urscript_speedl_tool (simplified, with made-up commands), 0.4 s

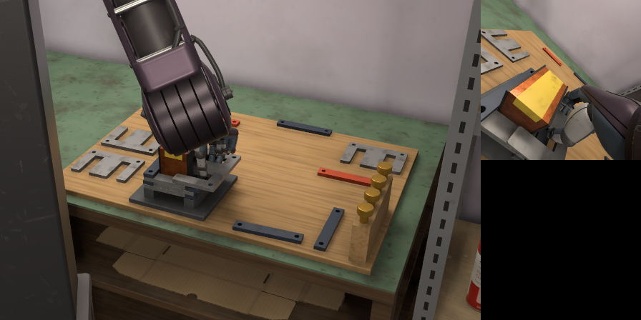R -47 620 1025, 0 100 0, 38 0 92, 34, tips 14 16 104, 20 63 105, 6 63 105, -9 36 47, -18 35 43. Base. Camera 700, 1 51 86, 100 -1 0

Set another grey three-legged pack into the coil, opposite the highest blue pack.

speedl(in_tool([0.014, -0.001, 0.007, 0.00, 0.00, 0.00]), a=5)
rq_move(196)
set_thumb([0.000, 0.000, 0.000])
set_index([0.000, 0.000, 0.000])
set_middle([0.000, 0.000, 0.000])
set_ring([0.000, 0.000, 0.000])
set_little([0.000, 0.000, 0.000])
set_base([0.000, 0.000, 0.000])
